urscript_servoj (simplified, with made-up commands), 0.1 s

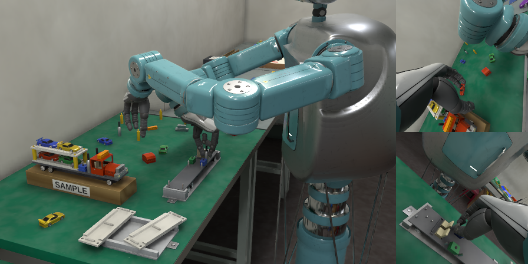R joints 75 1 -74 70 101 -98 -92, 389 44 61, -3 1 -100, -94 33 4, 0, tips 14 34 124, 16 55 126, 6 45 63. L joints 88 38 -74 88 87 -62 -10, 580 126 164, 0 0 -100, -55 84 0, 49, tips 15 -15 125, 24 -79 125, 6 -79 125. Torso joints 264. Base. Camera 384 1257 589, 3 -93 -36, -100 -3 1
right: servoj([1.3061, 0.0171, -1.2998, 1.2213, 1.7623, -1.7057, -1.6057])
right: rq_move(254)
right: set_thumb([0.014, 0.034, 0.124])
right: set_index([0.016, 0.055, 0.126])
right: set_middle([0.006, 0.045, 0.063])
left: servoj([1.5443, 0.6711, -1.2945, 1.5372, 1.5185, -1.0835, -0.1732])
left: rq_move(124)
left: set_thumb([0.015, -0.015, 0.125])
left: set_index([0.024, -0.079, 0.125])
left: set_middle([0.006, -0.079, 0.125])
set_torso([0.264])
set_base([0.000, 0.000, 0.0000])

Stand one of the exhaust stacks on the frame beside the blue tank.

right: servoj([1.3064, 0.0171, -1.2989, 1.2180, 1.7617, -1.7070, -1.6064])
right: rq_move(251)
right: set_index([0.016, 0.056, 0.126])
left: rq_move(123)
set_base([0.000, 0.000, -0.0001])
